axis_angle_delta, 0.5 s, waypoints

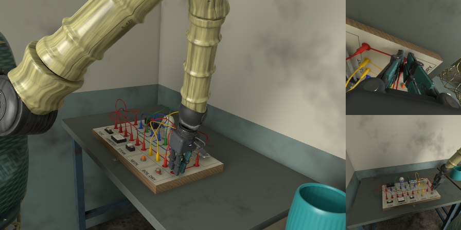R 475 -432 64, 16 25 -96, -91 41 -4, 11. Base. Camera -362 -818 566, 85 42 -33, 46 -89 5

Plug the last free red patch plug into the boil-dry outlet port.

position: -0.2 -0.5 -0.1; rotation: -0.82 0.58 0.05 1.3; gripper: 2.4
base: 0.0 0.0 0.0
